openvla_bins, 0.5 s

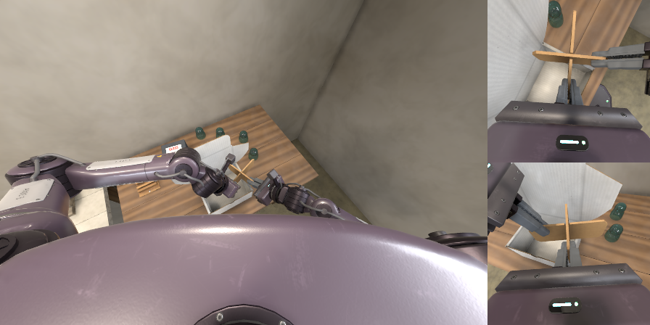R 30 74 651, -63 -19 75, 63 -69 36, 4. L -45 82 646, 27 13 95, 78 56 -30, 4. Base. Head 0 62. Camera 769, 0 -47 -88

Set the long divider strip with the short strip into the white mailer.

128 128 128 128 128 128 65 128 128 128 128 128 128 0 128 128 128 128 128
